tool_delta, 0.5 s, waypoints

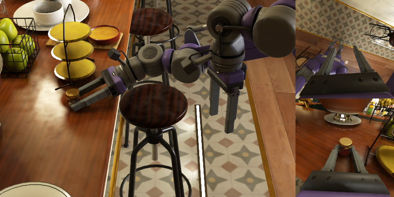R -217 748 1033, -89 33 -31, -33 0 94, 38. L 143 647 820, 0 100 0, -38 0 92, 56. Camera 761, -2 58 81, 100 3 0

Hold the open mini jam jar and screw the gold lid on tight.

R500500500500500500528 L500500500501500500500
